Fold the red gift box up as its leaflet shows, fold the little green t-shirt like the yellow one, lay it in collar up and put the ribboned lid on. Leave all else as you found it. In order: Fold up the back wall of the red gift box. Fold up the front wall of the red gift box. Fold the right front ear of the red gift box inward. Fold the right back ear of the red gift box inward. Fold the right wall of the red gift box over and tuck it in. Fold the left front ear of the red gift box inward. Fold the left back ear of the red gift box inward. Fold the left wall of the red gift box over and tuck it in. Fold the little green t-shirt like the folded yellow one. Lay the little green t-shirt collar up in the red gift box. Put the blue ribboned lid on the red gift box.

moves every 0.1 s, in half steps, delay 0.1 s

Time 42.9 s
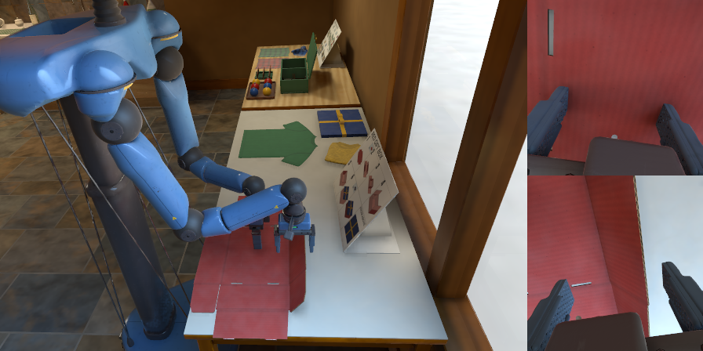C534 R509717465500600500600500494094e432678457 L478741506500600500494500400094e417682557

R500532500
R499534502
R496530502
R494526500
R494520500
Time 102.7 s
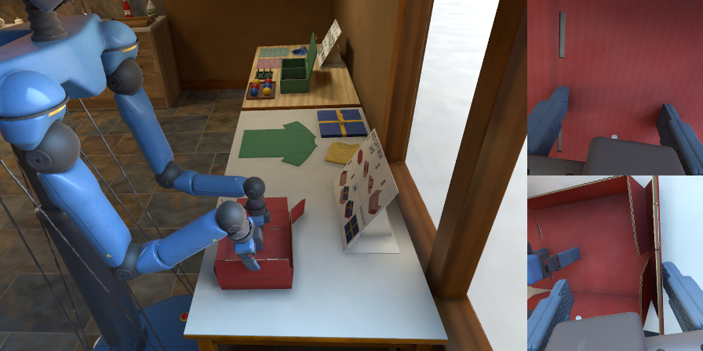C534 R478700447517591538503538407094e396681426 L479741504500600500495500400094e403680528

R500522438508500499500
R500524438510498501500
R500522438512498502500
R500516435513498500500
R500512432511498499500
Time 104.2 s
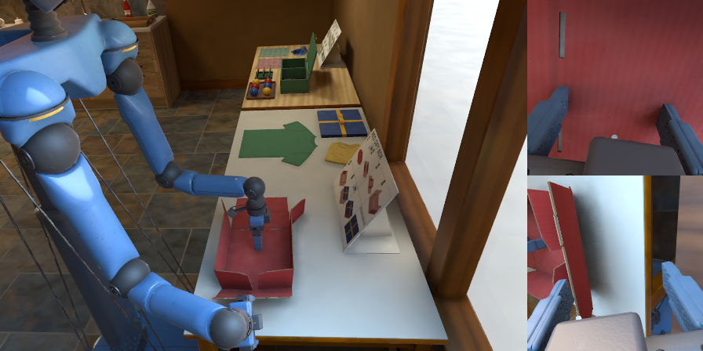C534 R476714400512578562504562421094e404677409 L479741504500600500495500400094e403680528

hold
R502502501
R502504501
R503518503500500503500
R500530506502500507500
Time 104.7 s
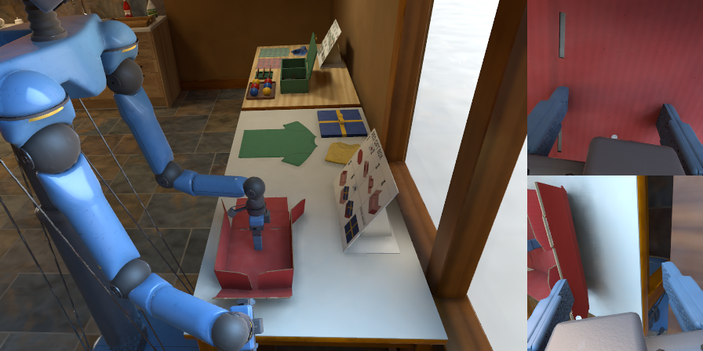C534 R476715399511578561503561421094e404677408 L479741504500600500495500400094e403680528

R501530511501500508500
R503526515
R503518518500500503500
R502510523
R504502529
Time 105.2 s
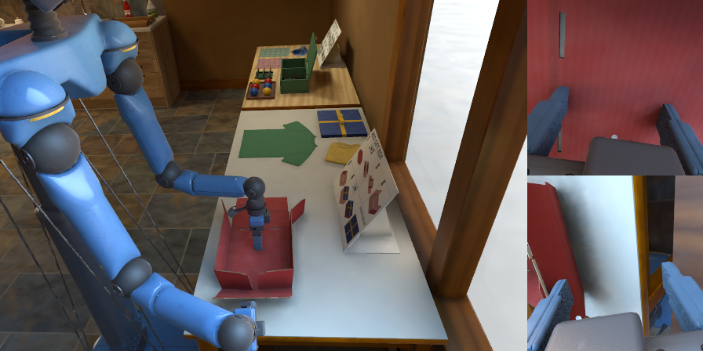C534 R476722403507578562500562421094e405677409 L479741504500600500495500400094e403680528

R505496538500500497500
R506492546500500494500
R504488551
R505484554500500497500
R505486556497500497500
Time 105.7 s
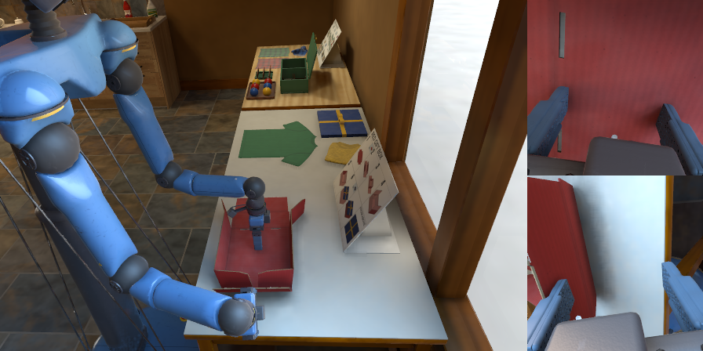C534 R476719413509578562502562421094e401679414 L479741504501600500495500400094e403680528

R505488556
R506482552497500497500
R505486554496500499500 L496518499
R505492556
R505498559499500502500
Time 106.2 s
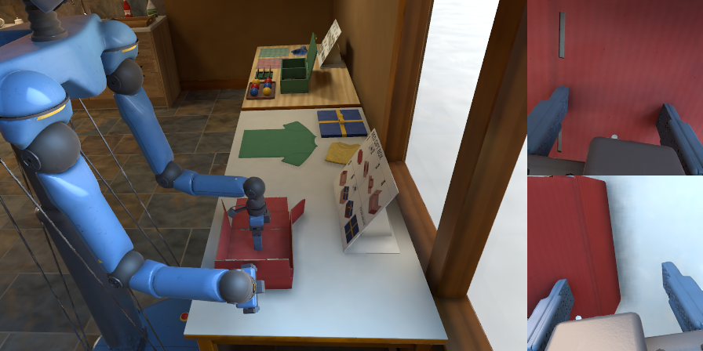C534 R477714428510580560503560420094e397680420 L479741504500600500495500400094e403680528

R504500558499500504500
R503504555499500504500
R504508551497500503500
R503512547499500504500
R504516542499500504500
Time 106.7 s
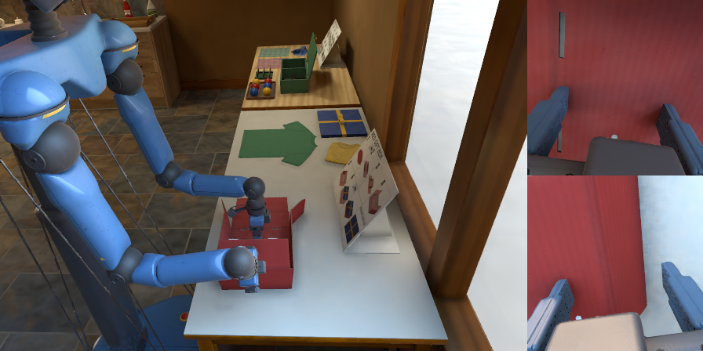C534 R477715444508581558501558418093e395681423 L479741504500600500495500400094e403680528

R503520537499500507500
R503520531498500509494
R501522524498500509500
R500524518498500506491
R501522514
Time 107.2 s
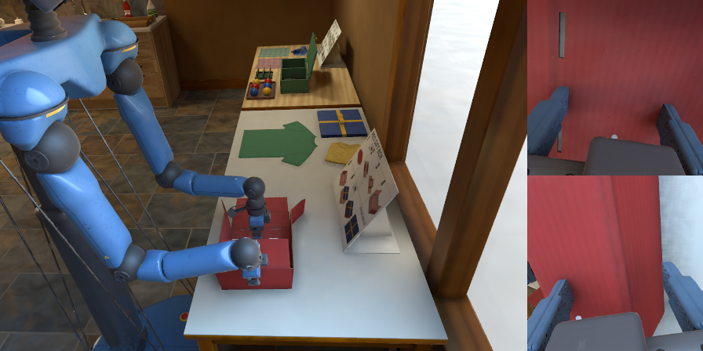C534 R477719453503582556498557418094e397680425 L479741504500600500495500400094e403680528

R504520511497500500500
R502520507496500502496
R502516507496500502493
R503514505
R503512503496500499500
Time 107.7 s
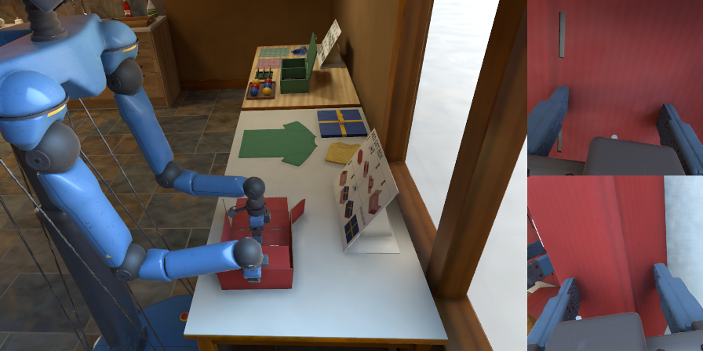C534 R477724456502584555497555416078e397680426 L479741504500600500495500400094e403680528

R503510500
R503508500499500502497
hold
R502504501
R502504501500500500497
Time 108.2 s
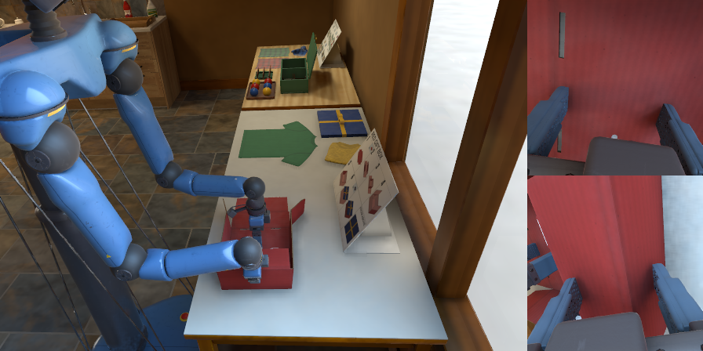C534 R477725456502585553497553415075e397680426 L479741504501600500495500400094e403680528

R502508501494500500500
R502512501492500501495
R502514501489500501500
R503514503489500501495
R502516501489500501497
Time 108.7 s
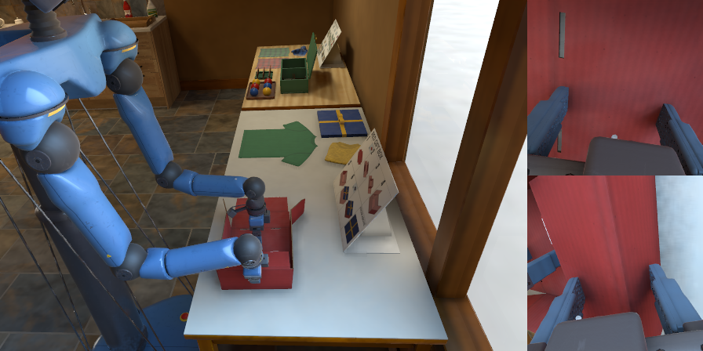C534 R477726455502588547497547412069e397680426 L479741504501600500495500400094e403680528

R503516503489500501495
R502516501490500502496
R503514500492500501495
R501514498489500501505
R501514498489500501505
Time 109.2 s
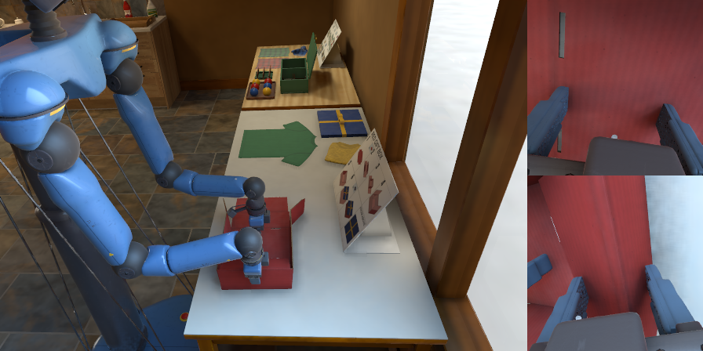C534 R477728455502593537496537407062e397680427 L479741504501600500495500400094e403680528

R503514497489500501500
R502514494489500501500
R501512496492500501505
R502512494489500501500
R501510496489500501505
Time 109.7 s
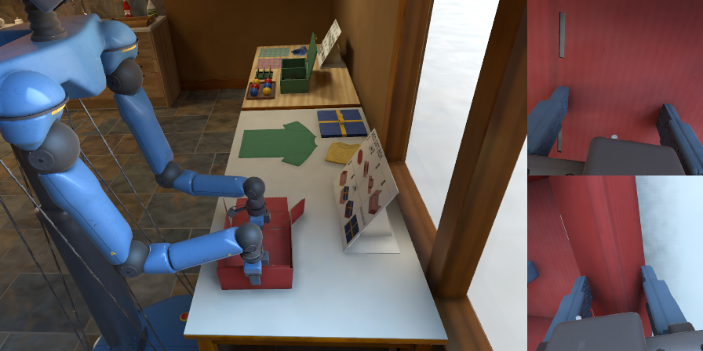C534 R477731454501596528496528404053e398680428 L479741504501600500495500400094e403680528

R502510494489500501500
R502510494492500501505
R501510493492500501500
R502508494492500501505
R501508493492500501500
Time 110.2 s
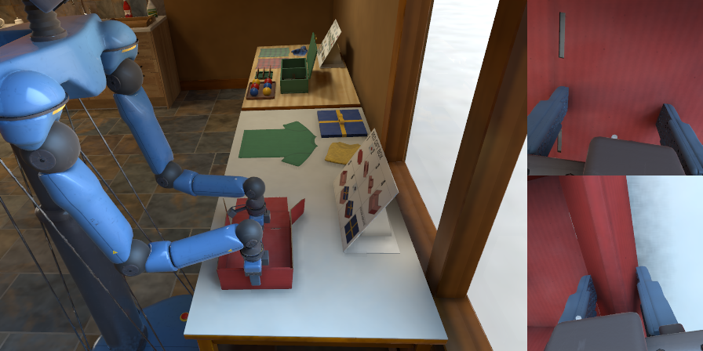C534 R477732453501598519496519402044e398680429 L479741504501600500495500400094e403680528

R502508494493500502505
R501508493493500502500
R502506494494500500505
R502506494494500500500
R503504497497500500505
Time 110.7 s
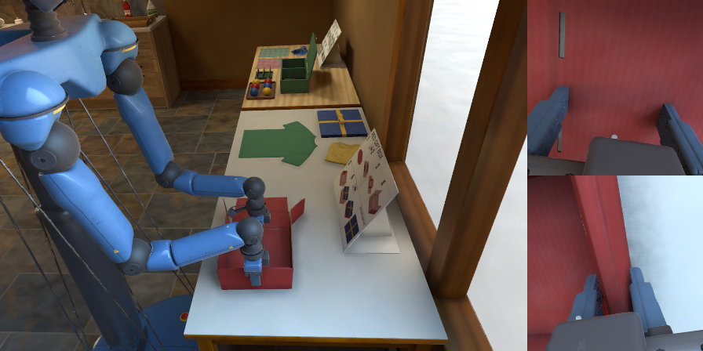C534 R477733452501599512496512401031e399680430 L479741504500600500495500400094e403680528

hold
R502504501500500500507
hold
R501504498500500500505
R501504498497500500500
R503506497494500500500
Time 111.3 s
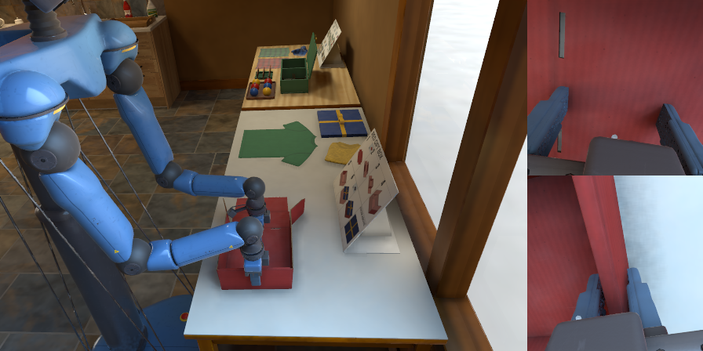C534 R477733451501599510496510401026e399680430 L479741504500600500495500400094e403680528

R501508496493500502505
R501508493492500501500
R501510493489500501500
R501510490487500503500
R502510488487500503500
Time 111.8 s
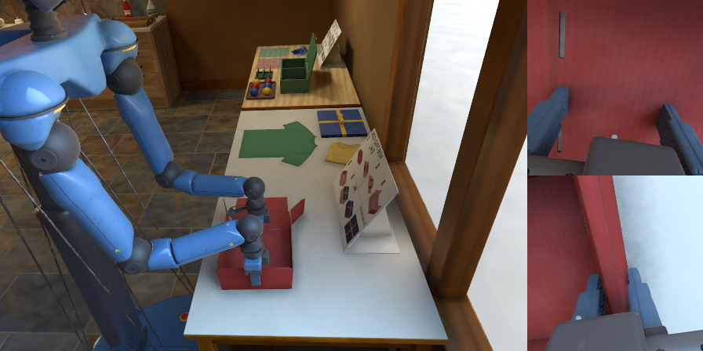C534 R477733451501600506496506400026e399680430 L479741504501600500495500400094e403680528

R502512488487500503500
hold
hold
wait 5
R501508493494500500500
R501502496499500502500
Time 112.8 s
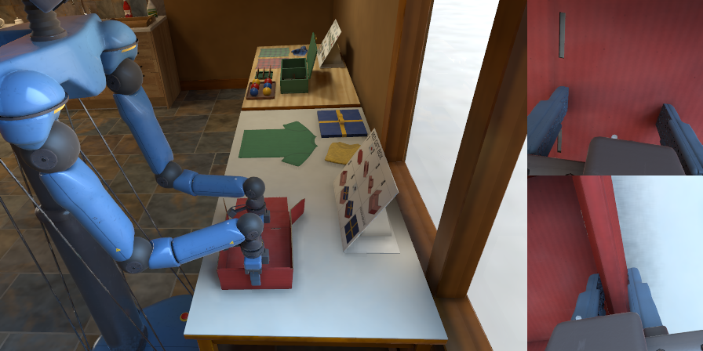C534 R477733451500600504496504400027e400680431 L479741504501600500495500400094e403680528

R501500498500500500500
R502498501500500500500
R502496501
R501496498497500500505
hold
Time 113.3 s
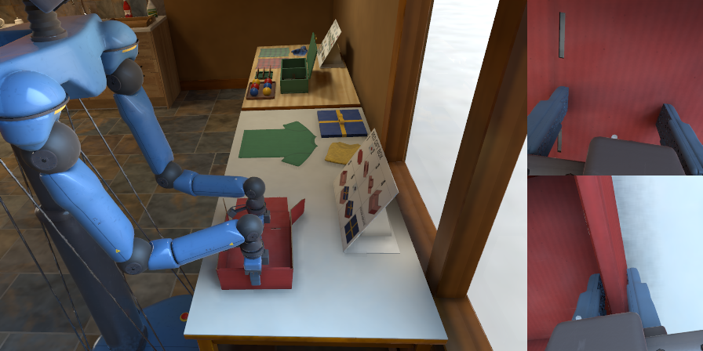C534 R477733451500600506496506400025e399680431 L479741504500600500495500400094e403681528

R503496497
R502496494496500502500
R502496494494500500500
R502498494494500500505
R501498496494500500500
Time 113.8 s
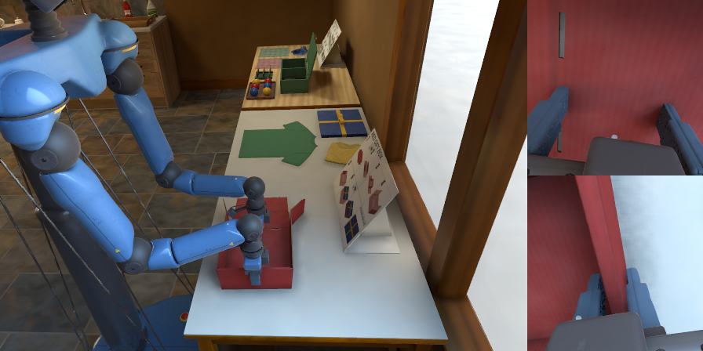C534 R477733451500600506496506400025e399680431 L479741504500600500495500400094e403680528

R502498494492500501500
hold
hold
R503498497500500500500
R503500497504500501500
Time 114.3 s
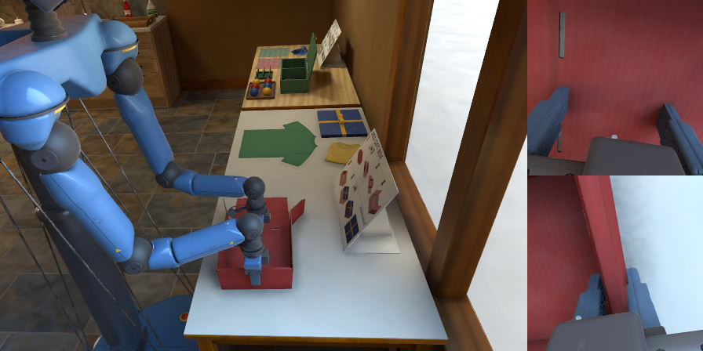C534 R477733450500600504496504400025e399680431 L479741504500600500495500400094e403680528

R501500498507500501505
R503498500508500499505
R502498501508500499500
R502500501508500499500
R502500501508500499505
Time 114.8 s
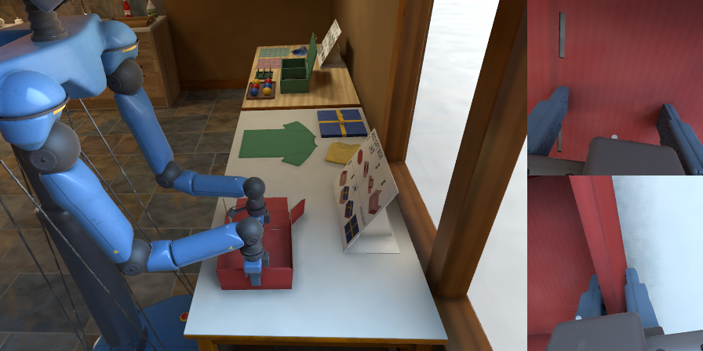C534 R477733450500599512496512401022e399680430 L479741504500600500495500400094e403680528

R503500500508500499500
R503500500508500499500
R501500498510500501500
R501500498510500501500
R503500497
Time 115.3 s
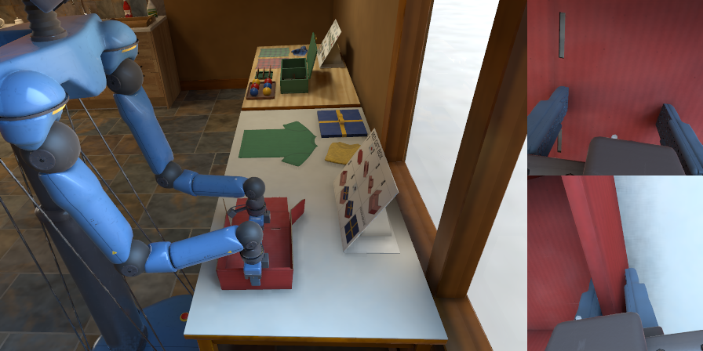C534 R477733450501598518496518402022e398680429 L479741504500600500495500400094e403680528

R503500497506500500500
hold
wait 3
R503500497503500500490
R503500497500500500500
R503502497
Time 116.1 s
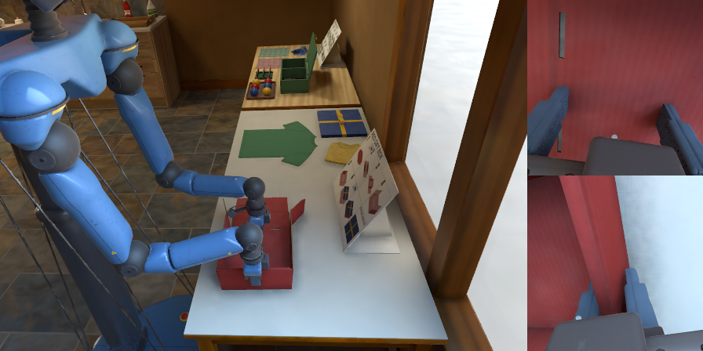C534 R477733450501598519496519402023e398680429 L479741504500600500495500400094e403680528

R503502497497500500500
R503502497497500500500
R503502497497500500500
R503502497497500500500
R501504496497500500500
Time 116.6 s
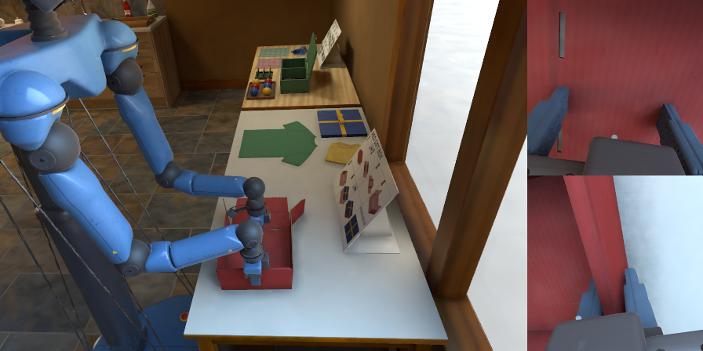C534 R477733450501599515496515401021e398680429 L479741504500600500495500400094e403680528

R501504496494500500500
hold
hold
hold
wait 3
R502504501497500500509
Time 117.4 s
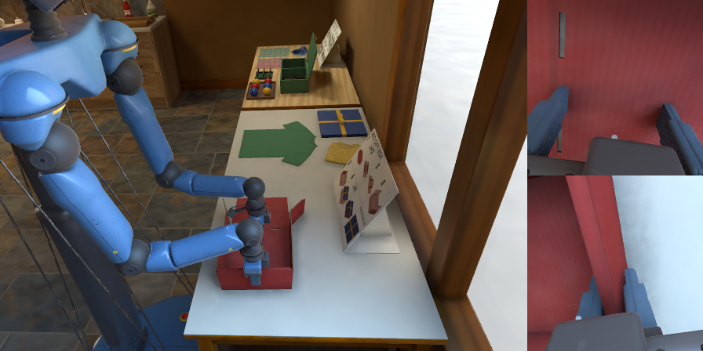C534 R477733450500599513496513401021e399680429 L479741504500600500495500400094e403680528

R502504507494500500511
R502504510494500500500
R503506513492500501515
R503506505487500500500
R501504498484500500503
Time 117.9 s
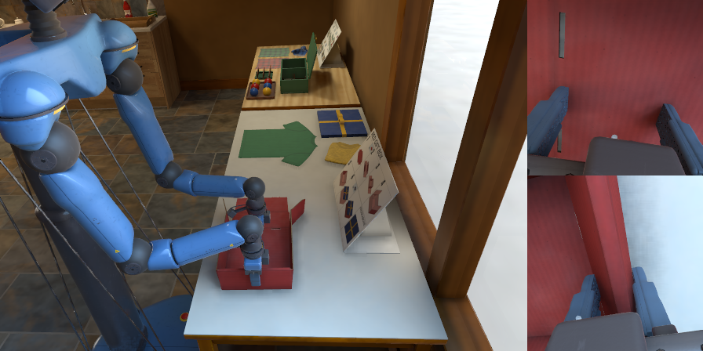C534 R477733452500600508496508400036e399680430 L479741504500600500495500400094e403680528

R501504496480500502500
R502506494476500504500
R502504494475500502500
R502504494476500501500
R503504497482500500500
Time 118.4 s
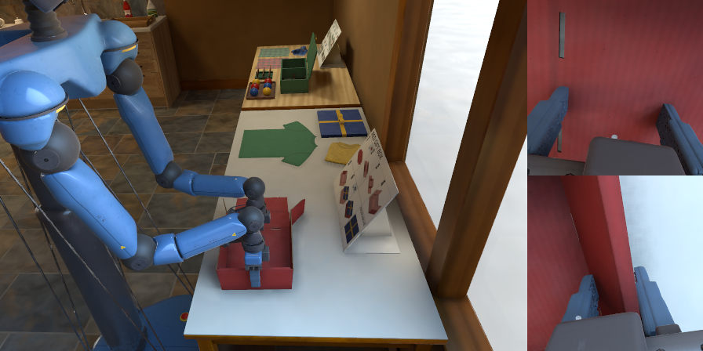C534 R477734450499599488496488401040e402679433 L479741504500600500495500400094e403680528

R502502501486500501503
hold
R502502504
R502502501497500500492
R502500501
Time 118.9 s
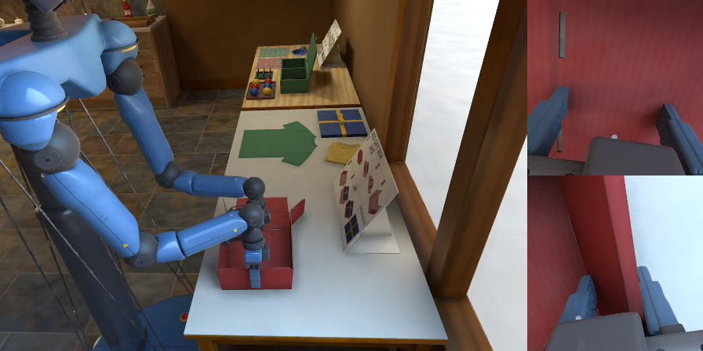C534 R477734450499598480496480402044e403679435 L479741504500600500495500400094e403680528

R501500498
hold
R502498501497500500490
R501498498
hold
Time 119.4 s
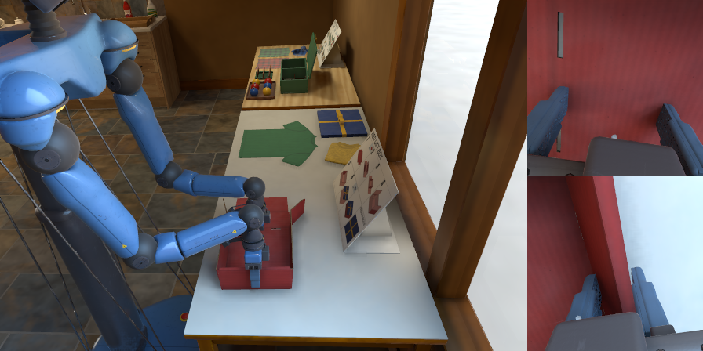C534 R477734449499598482496482402033e402679434 L479741504500600500494500400094e403680528

R501498498
R501498498494500500493
R501496498
R501498498
R501496498493500502494
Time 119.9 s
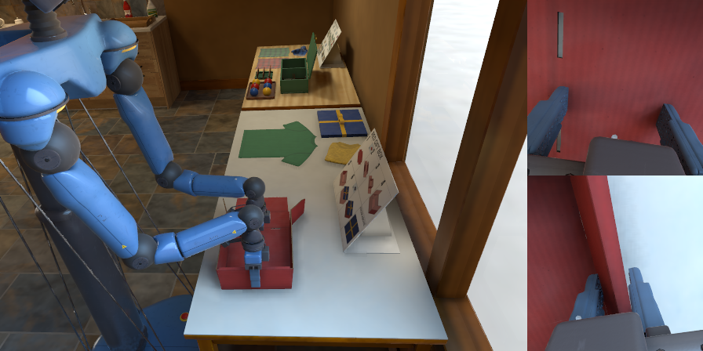C534 R477733448499598482496482402029e402679434 L479741504500600500494500400094e403680528

R503496497
R503498497494500500493
R503498497
R501498498
R501496498
R501496498494500500496
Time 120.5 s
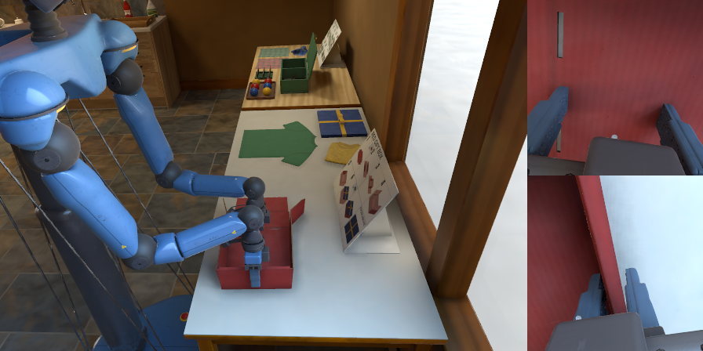C534 R477733448499598482496482402023e402679434 L479741504500600500494500400094e403680528

hold
hold
R501500498496500502490
hold
R501502498494500500500
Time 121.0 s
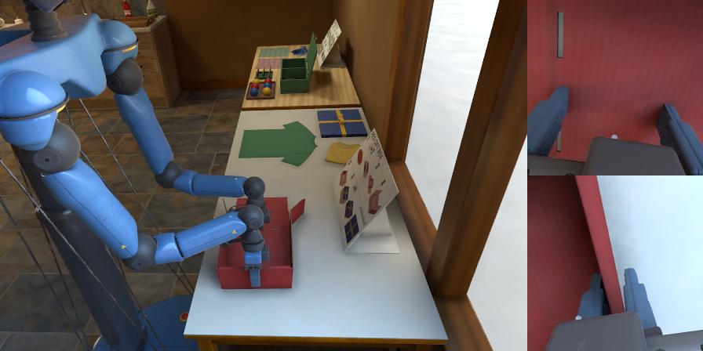C534 R477733448499598483496483402020e402679434 L479741504500600500494500400094e403680528

R503504497494500500500
hold
R501500496492500501490
hold
R501502496487500503491
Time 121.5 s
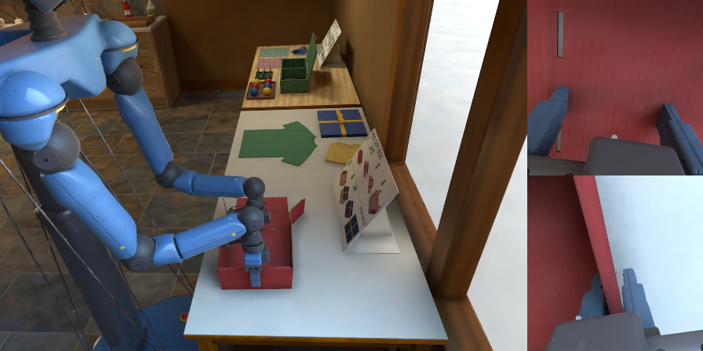C534 R477733448500599487496487401018e401679433 L479741504500600500494500400094e403680528

R501504496486500501500
hold
R501506496
R501508496
R501512496
R501516496
hold
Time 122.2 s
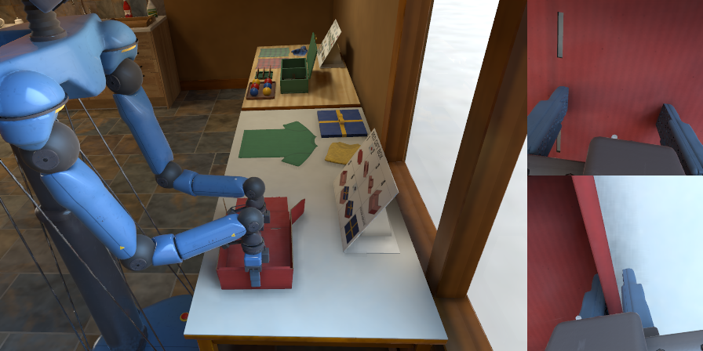C534 R477733448500599487496487401017e401679433 L479741504501600500494500400094e403680528

hold
R501516498489500501508
R502516501494500500500
R502516504496500502500
R502514504496500502500
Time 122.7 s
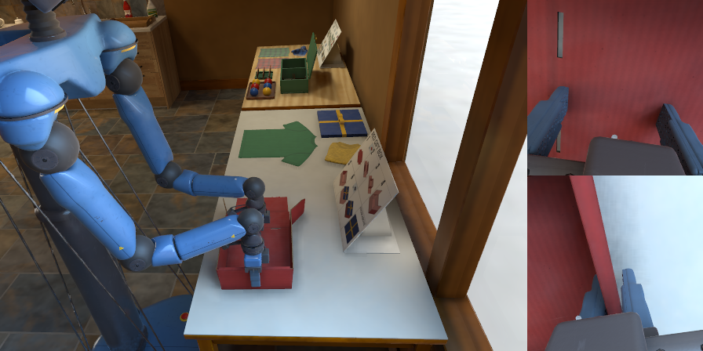C534 R477734448500599489496489401018e401679433 L479741504501600500494500400094e403680528

R502512507503500500508
R502512507503500500500
R502510507503500500500
R502510507504500501500
R500508506504500501508
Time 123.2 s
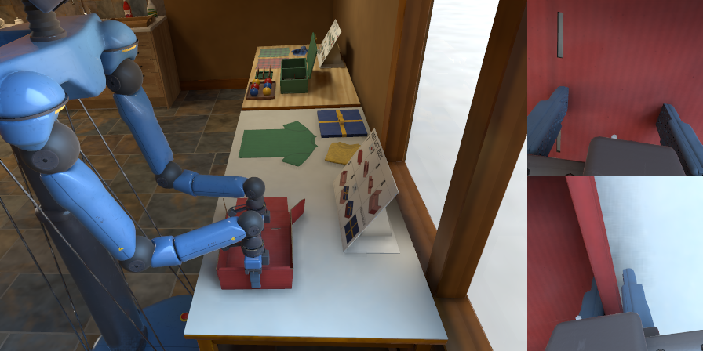C534 R477735448500600492496492400018e401679432 L479741504501600500494500400094e403680528

R502508504
R502508504503500500500
R502508504503500500508
R502508504502500501500
R502510504502500501508
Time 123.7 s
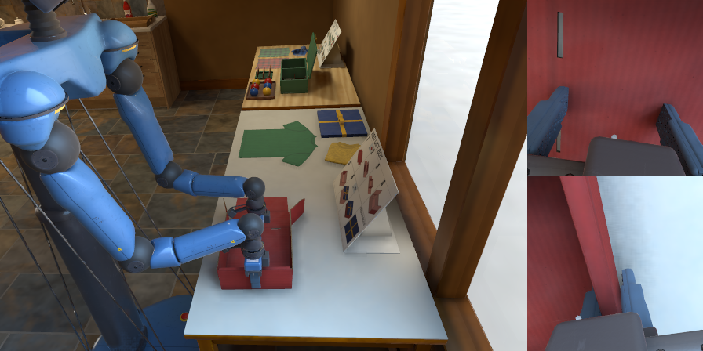C534 R477736449500600495496495400016e400680432 L479741504501600500494500400094e403680528

R502510504
R502512504500500500500
R502514504502500501508
R500514503502500501500
R502514501500500500500
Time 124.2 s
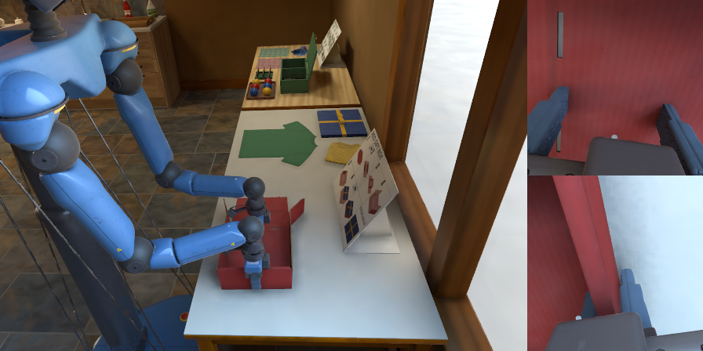C534 R477738449500600498496498400015e400680431 L479741504501600500494500400094e403680528

R502514501500500500508
R502514501
R502516501
hold
hold
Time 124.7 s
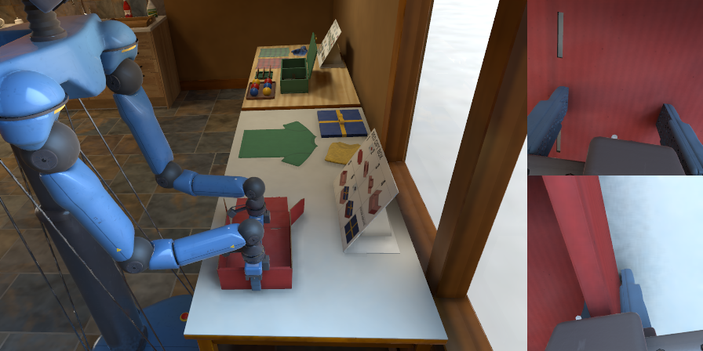C534 R477740449500600499496499400014e400680431 L479741504501600500494500400094e403680528

R502508501500500500510
R502506501502500501520
R502502501
R503496503500500500524
R503486503
R502476501
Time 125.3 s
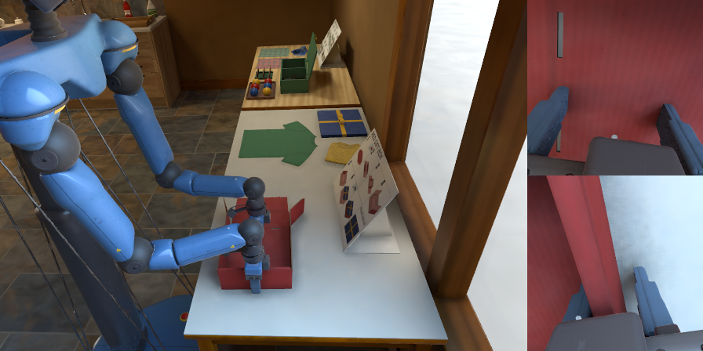C534 R477739449500600500496500400039e400680431 L479741504500600500494500400094e403680528

R502464501
R502456501502500501505
R504452501
R503450500
R503452500
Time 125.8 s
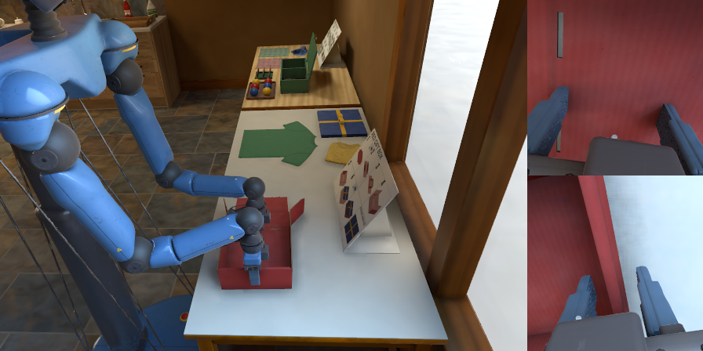C534 R477727449500600500496500400044e400680431 L479741504500600500494500400094e403680528

R502456501500500500506
R502466501
R503476503499500502507
R504484511
R504490524500500500511
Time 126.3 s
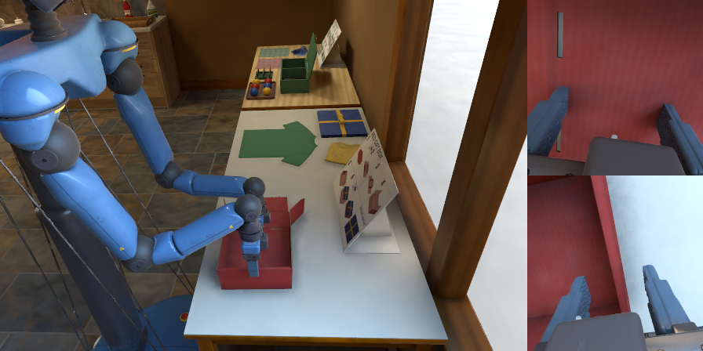C534 R477717450500600500496500400057e402679432 L479741504500600500494500400094e403680528

R505494538
R505496554500500500512
R504498564
R504498564
R503500539
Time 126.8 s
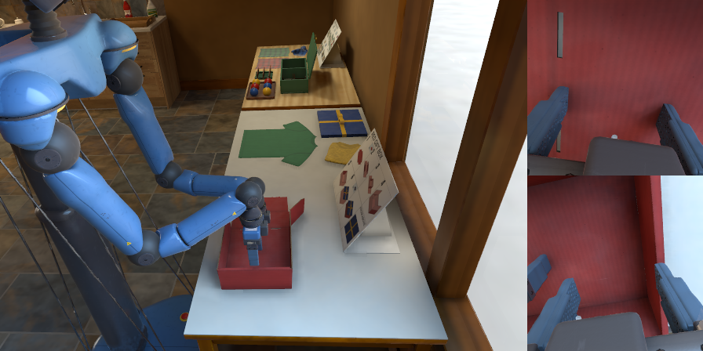C534 R478715463500600500496500400080e405678436 L479741504500600500494500400094e403680528

R503500513
hold
hold
R503502500
hold
R503518500 L497512500
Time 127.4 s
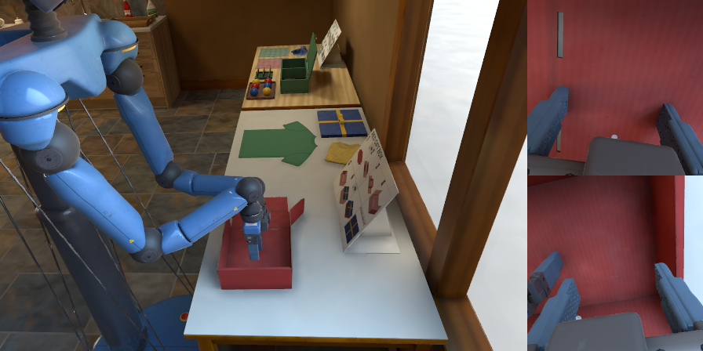C534 R478715467500600500496500400080e406677437 L479741504500600500494500400094e403680528

R503544500 L497498500
R502562501 L497484500500500500496
R499562502 L498468499
R497556500 L497458500500500500491
R497550500 L499452502
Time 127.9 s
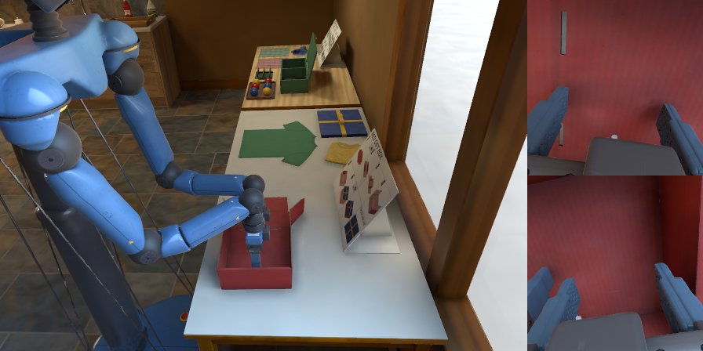C534 R478727467500600500496500400080e405678437 L479738504500600500494500400094e402681528

R499544502 L500446503502500501488
R502538501 L502442504
R500532500 L502440507500502500491
R500528500 L501442508
R500524500 L499452507500500500492
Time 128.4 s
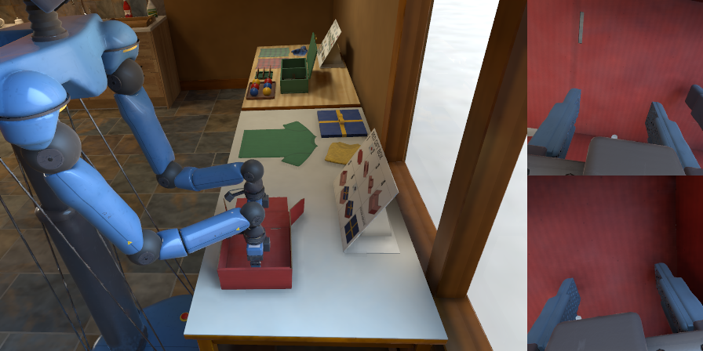C534 R478739467500600500496500400080e404678437 L478722505500600500494500400068e404680528

R500516500 L500466506
R500512500 L500482506500500500494
L500496506
R498514499 L498502506500500500494
R498514496 L492502506
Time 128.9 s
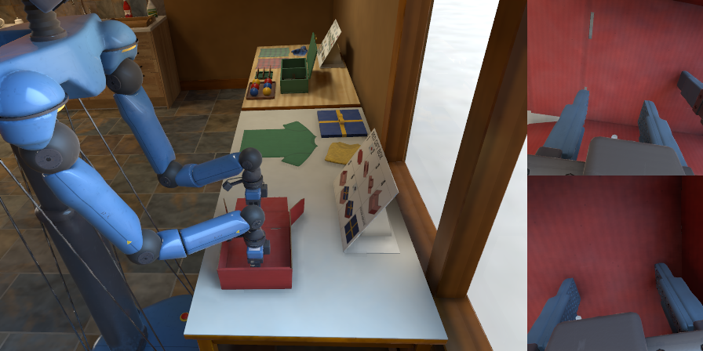C534 R478741467500600500496500400080e404678437 L478714507501600500494500400054e405680528

R498514490 L488500505500500500494
R497514482 L485500506501500498500
R495514472 L481500505501500498494
R493514468 L476502504500500497500
R493514465 L473500504500500497494
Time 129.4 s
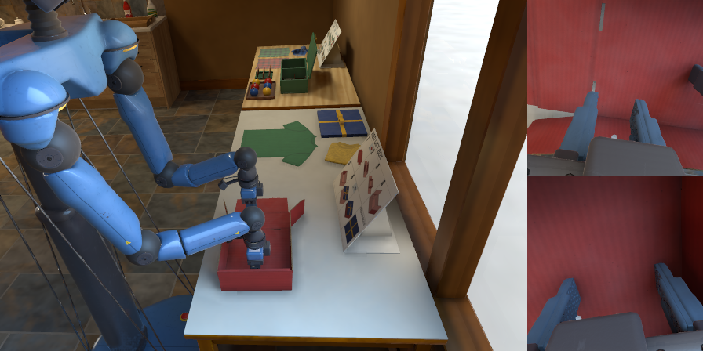C534 R478741465500600500496500400080e403678436 L474714509502600500494500400036e400681529

R491514464 L469500506500500497500
R491514464500502503500 L466502506500500497494
R492514462 L464502506501500496500
R491514464 L461500506501500496495
R491514464 L458500507498500496500
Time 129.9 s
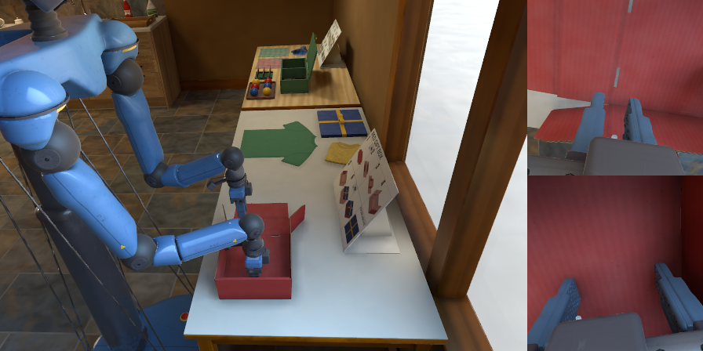C534 R477741456500600500495500400080e401679433 L465714510505600500494500400024e390682532

R491514467 L455502504498500496495
R490514471 L452502504501500496500
R492514478500502500500 L451502506501500496496
R494514482 L447502508500500494500
L445500506500500494500
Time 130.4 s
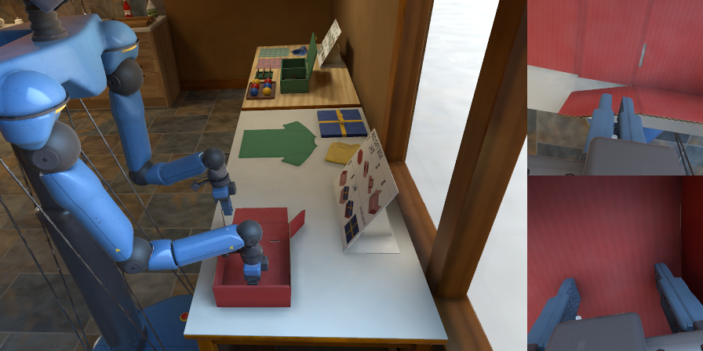C534 R476741450501600500495500400079e398680431 L452715512510599500494500400009e375682537

R494516492 L442500507500500494500
L442502507500500494491
R495520493 L440502507501500493500
R495520493500500503500 L453500503500500494500
L480500502
